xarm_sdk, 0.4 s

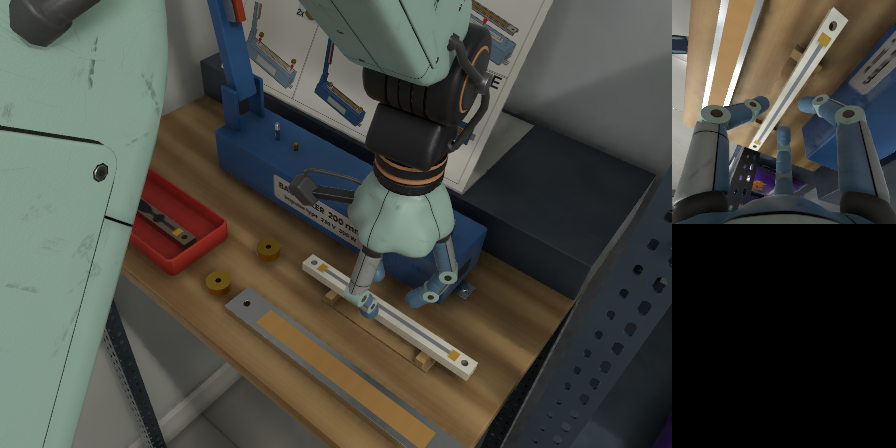R 435 -103 53, -3 1 -100, 91 -41 -3, 39, tips 0 -28 147, 24 14 146, -24 14 146. Base. Camera 48 -141 517, 70 17 -70, 28 -96 4
arm.set_servo_cartesian([434.7, -102.6, 52.6, -178.2, 0.3, 65.8])
arm.set_gripper_position(234)
arm.move_thumb(0.0, -27.7, 146.8)
arm.move_index(23.7, 13.9, 146.4)
arm.move_middle(-23.9, 13.5, 146.4)
base.move(0.0, 0.0, 0.0)

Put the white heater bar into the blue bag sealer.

arm.set_servo_cartesian([435.5, -104.7, 35.7, -178.2, 0.3, 65.8])
arm.set_gripper_position(232)
arm.move_thumb(0.0, -27.8, 146.8)
arm.move_index(23.8, 13.8, 146.4)
arm.move_middle(-23.2, 13.0, 146.4)
base.move(-0.1, 0.1, 0.0)
